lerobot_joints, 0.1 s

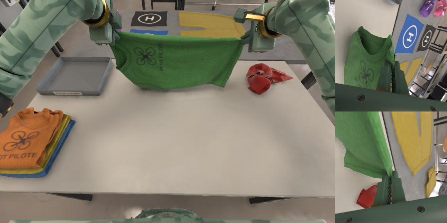R joints 67 39 -37 104 71 -106 -19, 645 -262 259, 73 0 -68, 68 -1 73, 4. L joints 80 30 -51 103 79 -118 1, 632 166 285, 70 0 -72, 72 1 70, 4. Torso joints 289. Base. Head 0 54. Camera 159 0 515, 59 0 -81, 0 -100 0
{"right_j1.pos": 66.6, "right_j2.pos": 38.7, "right_j3.pos": -36.9, "right_j4.pos": 103.9, "right_j5.pos": 70.7, "right_j6.pos": -106.4, "right_j7.pos": -18.6, "right_grip.pos": 4, "left_j1.pos": 80.2, "left_j2.pos": 30.2, "left_j3.pos": -51.5, "left_j4.pos": 102.9, "left_j5.pos": 79.1, "left_j6.pos": -117.7, "left_j7.pos": 1.0, "left_grip.pos": 4, "t1.pos": 289.1, "forward.pos": 0.0, "left.pos": 0.0, "turn_left.pos": 0.0, "pan.pos": -0.1, "tilt.pos": 54.0}

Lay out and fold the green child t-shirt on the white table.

{"right_j1.pos": 64.4, "right_j2.pos": 40.5, "right_j3.pos": -37.5, "right_j4.pos": 106.6, "right_j5.pos": 73.9, "right_j6.pos": -108.8, "right_j7.pos": -15.7, "right_grip.pos": 5, "left_j1.pos": 78.9, "left_j2.pos": 31.2, "left_j3.pos": -51.9, "left_j4.pos": 105.8, "left_j5.pos": 83.3, "left_j6.pos": -121.9, "left_j7.pos": 5.1, "left_grip.pos": 1, "t1.pos": 290.0, "forward.pos": 0.1, "left.pos": 0.2, "turn_left.pos": 0.0, "pan.pos": -0.1, "tilt.pos": 53.9}
